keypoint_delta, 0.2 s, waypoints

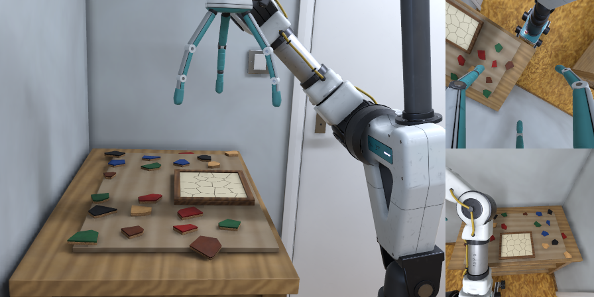R 10 131 884, 0 100 0, 11 0 -99, 175, tips 0 -96 200, 83 48 200, -83 48 200. Base. Camera 476, 1 25 97, 100 -4 0

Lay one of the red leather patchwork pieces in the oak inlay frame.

R498516513501500496498500505t500505500i496497500m504497500
